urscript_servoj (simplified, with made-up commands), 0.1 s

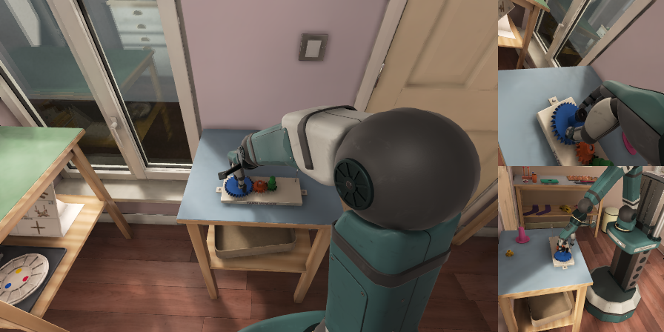R joints -13 8 123 11 0, 533 123 878, 0 0 -100, 98 22 0, 27, tips 15 20 124, 14 79 126, 7 44 74. Torso joints 480. Camera 21 162 1436, 71 -10 -70, -14 -99 0
servoj([-0.2223, 0.1439, 2.1549, 0.1999, 0.0014])
rq_move(184)
set_thumb([0.015, 0.020, 0.124])
set_index([0.014, 0.079, 0.126])
set_middle([0.007, 0.044, 0.074])
set_torso([0.480])

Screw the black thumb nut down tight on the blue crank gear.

servoj([-0.2085, 0.1451, 2.1541, 0.1985, -0.0041])
rq_move(191)
set_thumb([0.016, 0.020, 0.124])
set_index([0.014, 0.073, 0.125])
